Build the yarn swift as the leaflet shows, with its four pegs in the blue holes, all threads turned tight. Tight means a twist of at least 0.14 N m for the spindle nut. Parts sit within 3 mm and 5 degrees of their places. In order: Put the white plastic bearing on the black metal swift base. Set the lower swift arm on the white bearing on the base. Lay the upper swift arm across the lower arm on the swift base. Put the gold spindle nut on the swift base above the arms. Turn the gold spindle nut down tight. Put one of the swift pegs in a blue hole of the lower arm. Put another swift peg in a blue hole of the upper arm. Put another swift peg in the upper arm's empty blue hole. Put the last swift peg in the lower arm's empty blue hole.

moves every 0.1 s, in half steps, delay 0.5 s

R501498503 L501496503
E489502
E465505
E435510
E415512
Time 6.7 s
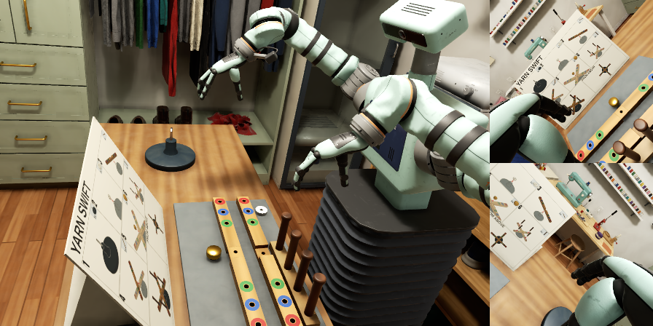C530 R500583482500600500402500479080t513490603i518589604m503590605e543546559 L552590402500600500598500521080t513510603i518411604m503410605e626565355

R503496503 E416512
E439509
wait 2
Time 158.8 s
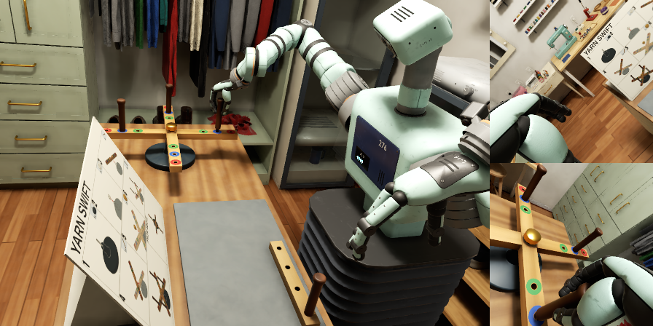C530 R500611526500600500419500558012t513526604i520550605m505551605e560555574 L554562330500600500597500523080t513510603i518411604m503410605e643548334

R502502502t500499500i500501500m500501500
Rt500498500i500501500
Rt500498500i500502500m500502500
Rt500497500i500503500m500503500
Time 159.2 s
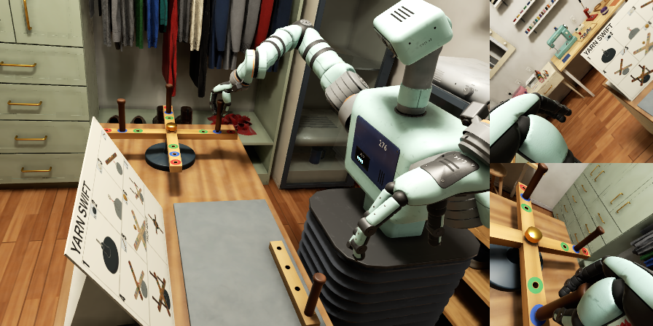C530 R500613526500600500419500558012t513526604i520550605m505551605e559555574 L554562330500600500597500523080t513510603i518411604m503410605e643548334

Rt500495500i500507500m500506500
Rt500491500i500511500m500510500
Rt500493500
hold
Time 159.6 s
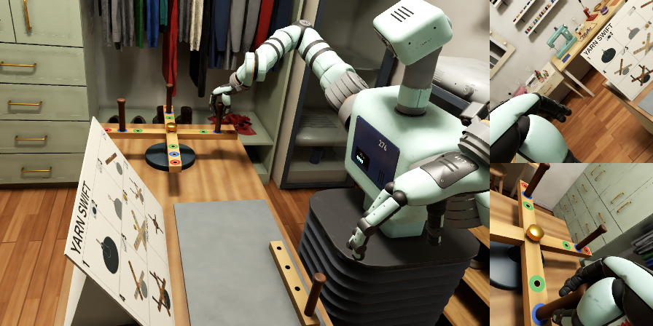C530 R500614526500600500419500558015t512524605i520552605m505553605e559555574 L554562330500600500597500523080t513510603i518411604m503410605e643548334

R502488500t500499500i500501500m500501500
R502470500t500498500i499502500m500502500
R502448500
R502422500
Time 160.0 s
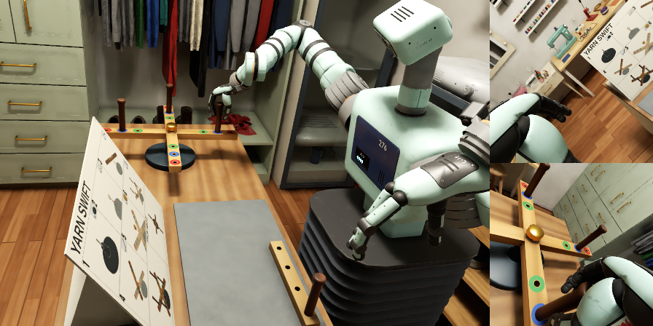C530 R500614526500600500419500558031t512517605i521561605m505561605e559555574 L554562330500600500597500523080t513510603i518411604m503410605e643548334

R503420484500494500500i500501500
R507446446500484500500e479464473
R509474413502476500500
R513492399502470500500
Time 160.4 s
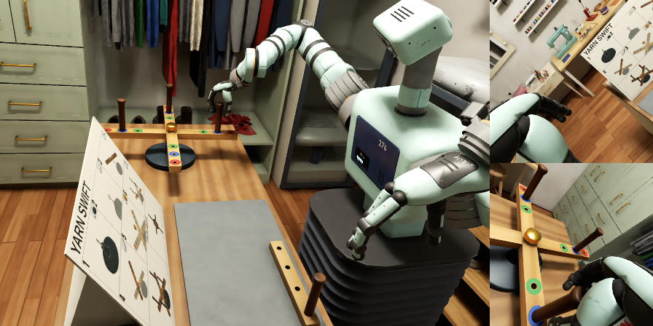C530 R500608526500600500419500558036t512515605i520564605m505564605e561555574 L554562330500600500597500523080t513510603i518411604m503410605e643548334

R518502395500468500500
R527506398498468500500
R535508400498468498500
R539512402498468498500
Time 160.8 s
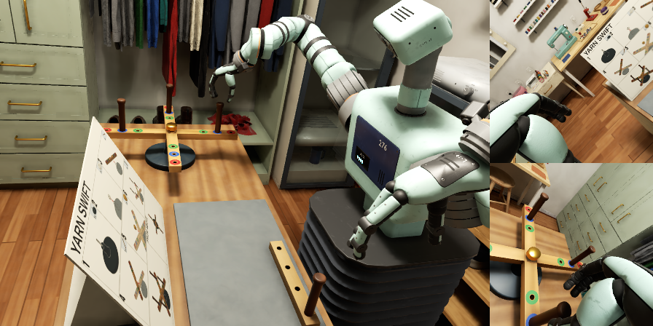C530 R500596515500600501413499549038t512514605i520565605m505565605e557548569 L554562330500600500597500523080t513510603i518411604m503410605e643549334

R541514402498468500500
R543514404498468500500
R543512404496470498500
R545512403496470498500
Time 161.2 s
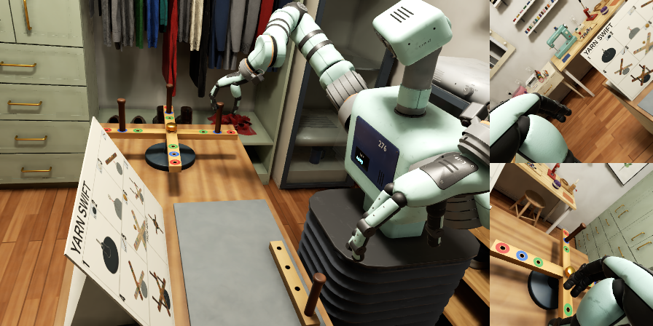C530 R505597492500600502404500526038t512514605i520565605m505565605e547539556 L554562330500600500597500523080t513510603i518411604m503410605e643549334

R545512403498468500500
R543514404498468500500
R543514404498468498500
R545514405498468498500
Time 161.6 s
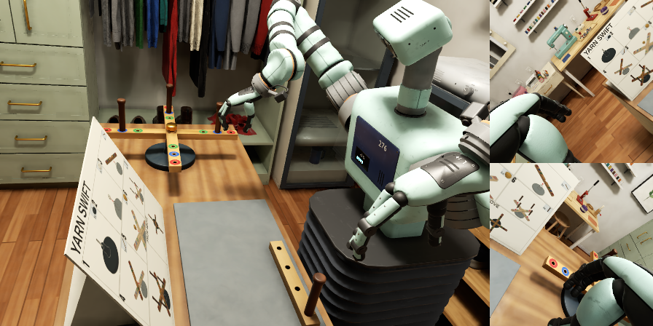C530 R514601470500600501400500503038t512514605i520565605m505565605e538533540 L554562330500600500597500523080t513510603i518411604m503410605e643549334

R545512405496468500500
R543512404496468500500
R543512404498468498500
R543512404498468498500
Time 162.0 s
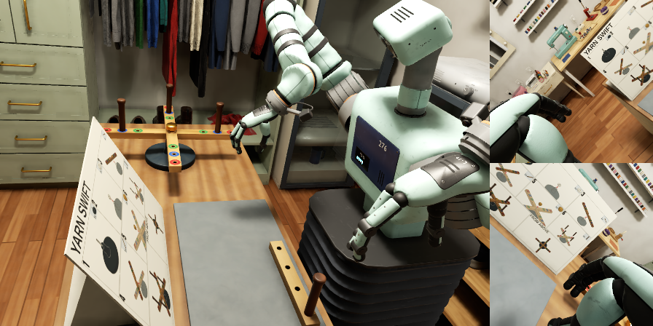C530 R523604448500600502402500480038t512514605i520565605m505565605e532531520 L554562329500600500597500523080t513510603i518411604m503410605e643549334

R543512406498468500500
R543514406496468500500
R545512403496468498500
R543512404498468498500
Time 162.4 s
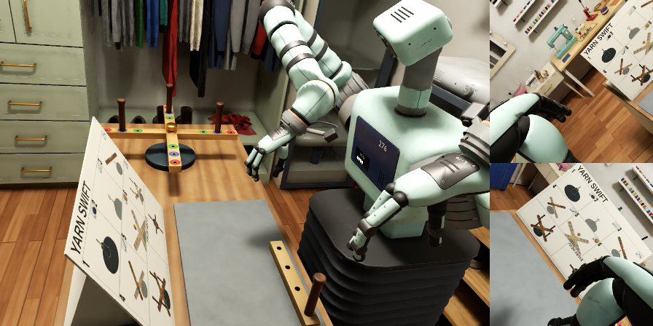C530 R533607426500600501410500457038t512514605i520565605m505565605e530533500 L554562330500600500597500523080t513510603i518411604m503410605e643549334

R543512406498468500500
R541512408496470500500
R537510414496472498500
R532508430496476498500
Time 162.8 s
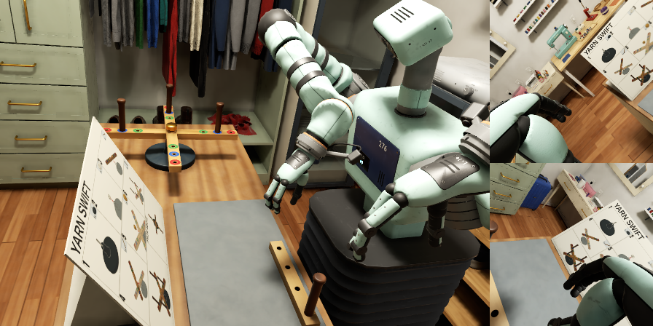C530 R542610404500600501423501437038t512514605i520565605m505565605e530540482 L554562329500600500597500523080t513510603i518411604m503410605e643549334

R523506449496482500500
R514502467496488500500e505532476
R509500483498494500500e499530484
R505498490498496500500e499524490
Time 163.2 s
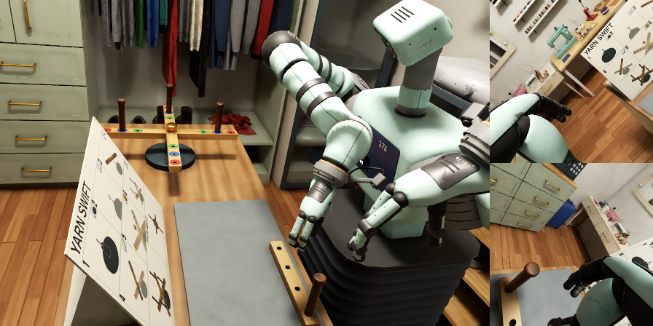C530 R551614383500600502439501421038t512514605i520565605m505565605e534549467 L554562329500600500597500523080t513510603i518411604m503410605e643549334

R506498492e499522490
hold
hold
hold
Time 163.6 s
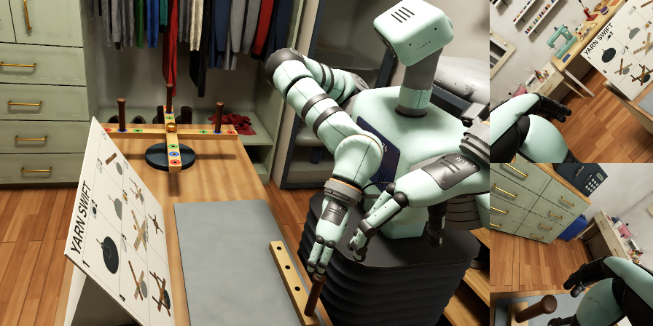C530 R554615375500600501447501415038t512514605i520565605m505565605e535556461 L554562329500600500597500523080t513510603i518411604m503410605e643548334

hold
R500496502500498500500
R500504502
R502524504
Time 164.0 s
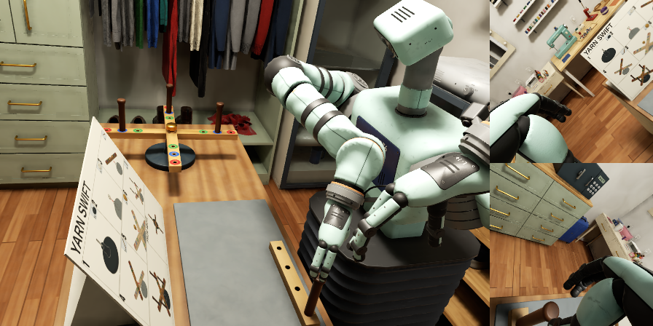C530 R555615373500600500448500415038t512514605i520565605m505565605e535558460 L554562329500600500597500523080t513510603i518411604m503410605e643548334

R502542504t500505500i500496500m500496500
R502554504i500495500
R502558506t500505500m500495500
R500548506t501502500i500499500m500499500
R500530504t501506499i500498500m500498500
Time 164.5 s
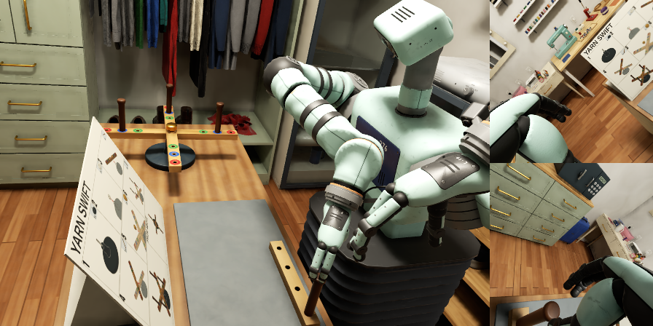C530 R555618373500600500449500414038t512514605i520565605m505565605e534560460 L554562330500600500597500523080t513510603i518411604m503410605e643548334

R502512504t500503500i500497500m500497500
R502500502t500508500i500491500m500491500
Rt500501500i500497500m500498500
Rt500505499i500498500m500498500
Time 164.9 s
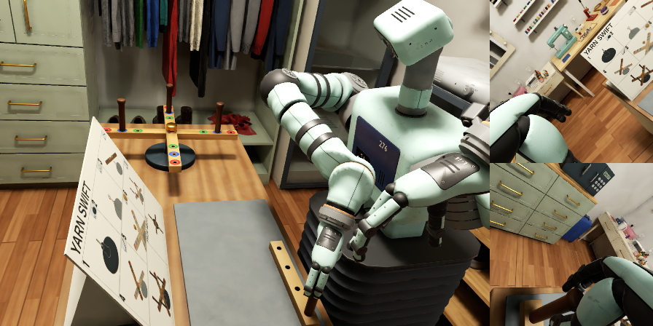C530 R555630374500600500449500414028t512519605i520560605m505560605e534567459 L554562329500600500597500523080t513510603i518411604m503410605e643548334

Rt500502500i500497500m500497500
Rt500503500i500495500m500495500
Rt500502500
Rt500501500i500499500m500500499
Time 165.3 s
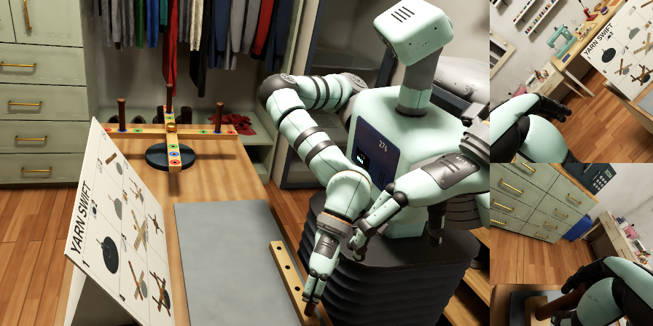C530 R555632374500600500449500414017t513525605i520554605m505555605e534568459 L554562330500600500597500523080t513510603i518411604m503410605e643548334

Rt500505498i500499499m500499499
Rt501508498i499498499m500498499
Ri499497499m500497499
Ri499496499m500496499
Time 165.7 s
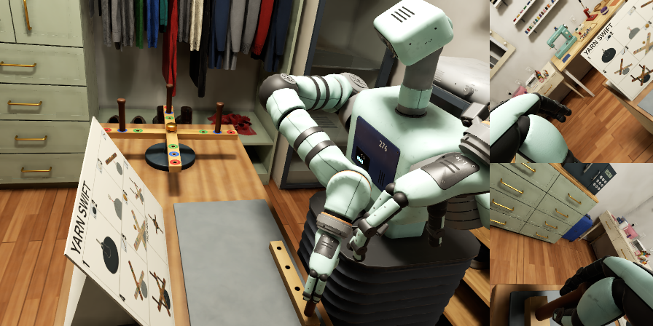C530 R555632374500600500449500414013t513526605i520552606m505552605e534568459 L554562330500600500597500523080t513510603i518411604m503410605e643548334

R500496504
R500496506
hold
hold
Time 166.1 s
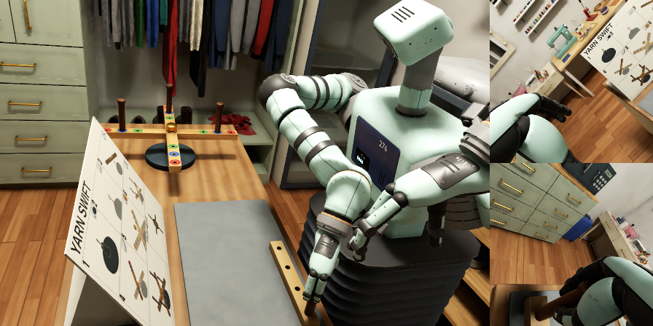C530 R555632374500600500449500414012t513528604i520552605m505553605e534568459 L554562329500600500597500523080t513510603i518411604m503410605e643548334

R502476502
R502454504
R495444512500502500500
R483444525500504500500
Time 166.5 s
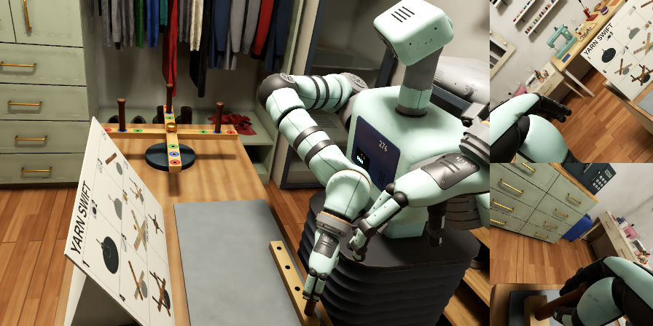C530 R554632374500600500449500414012t513527604i520552605m505552605e533568459 L554562330500600500597500523080t513510603i518411604m503410605e643548334

R465456550500508500500
R448468575500512500500
R438474585500514500500
R437476588500514500500
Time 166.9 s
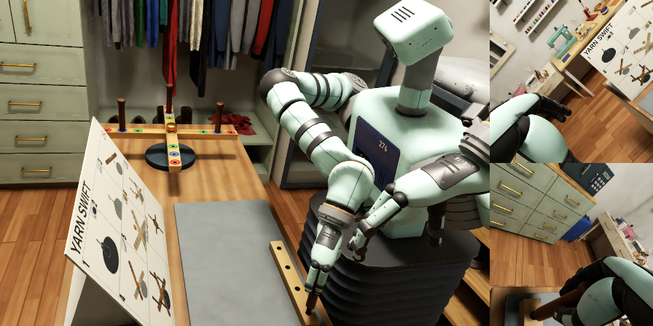C530 R554624375500600500448500415012t513527604i520552605m505552605e533563461 L554562329500600500597500523080t513510603i518411604m503410605e643548334

R437476588502514500500
R437476588502514500500
R435476588502514500500
R435476588502514500500
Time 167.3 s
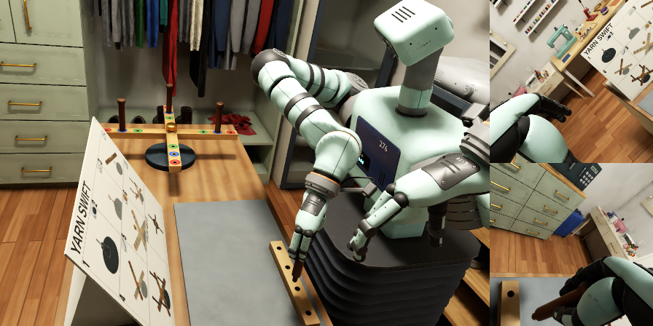C530 R543617389500600499441499419012t513527604i520552605m505552605e525556475 L554562330500600500597500523080t513510603i518411604m503410605e643548334

R435476588502514500500
R435476590502514500500
R437476588502514500500t500507498m500497499
R437476588500514500500
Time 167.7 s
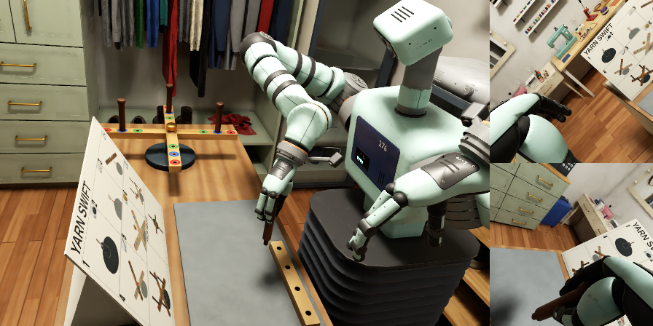C530 R529612408500600499433500426012t513527604i520552605m505552605e520552495 L554562329500600500597500523080t513510603i518411604m503410605e643548334

R435476588500516502500
R435476588502516502500
R437478588502514500500
R437484588500514500500
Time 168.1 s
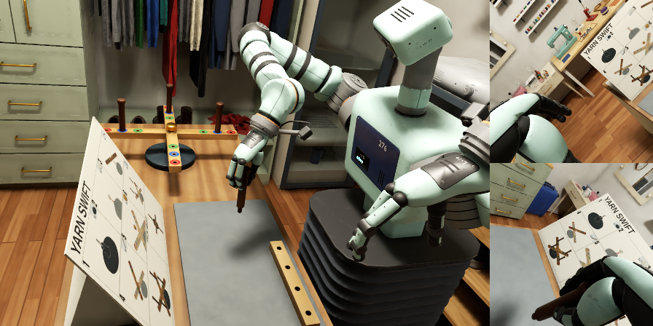C530 R514607427500600500426500433012t513527604i520552605m505552605e519551516 L554562330500600500597500523080t513510603i518411604m503410605e643548334

R435490588500514500500
R435496590502514500500
R435500588502514502500
R438506585500514502500
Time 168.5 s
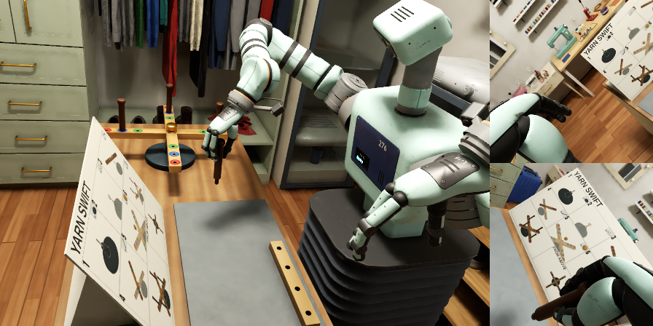C530 R500602447500600500419500442012t513527604i520552605m505552605e524552535 L554562330500600500597500523080t513510603i518411604m503410605e643548334

R444510579500514500500
R450510569502512500500
R463506552502508502500
R476502533500506502500
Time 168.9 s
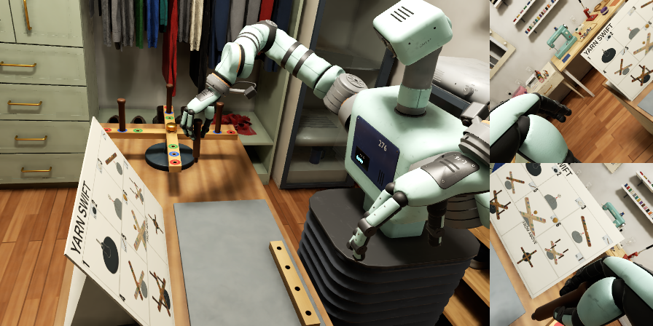C530 R485602466500600500413500451012t513527604i520552605m505552605e529555549 L554562330500600500597500523080t513510603i518411604m503410605e643548334

R489500517
hold
hold
hold
